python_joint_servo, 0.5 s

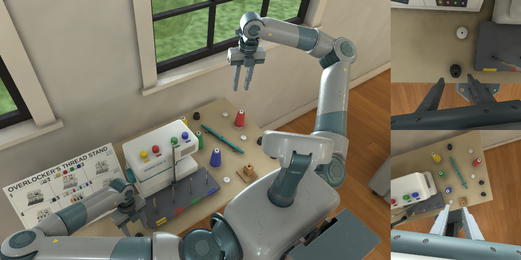R joints 130 45 -97 103 -58 104 -96, 514 -257 490, 0 1 -100, -41 -91 -1, 34. L joints 98 62 -121 132 -94 71 -102, 389 308 78, -17 -4 -99, 18 -98 1, 64. Torso joints 670. Base. Camera -146 424 1204, 56 -40 -72, -56 -83 3
right.servo_j([2.268, 0.794, -1.700, 1.791, -1.011, 1.813, -1.681])
right.gripper.move(0.034)
left.servo_j([1.711, 1.075, -2.119, 2.296, -1.635, 1.235, -1.778])
left.gripper.move(0.064)
torso.move(0.670)
base.move(0.000, 0.000, 0.000)

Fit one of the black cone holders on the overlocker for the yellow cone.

right.servo_j([2.237, 1.070, -1.738, 1.817, -1.158, 1.892, -1.923])
left.servo_j([1.712, 1.074, -2.119, 2.296, -1.635, 1.236, -1.778])
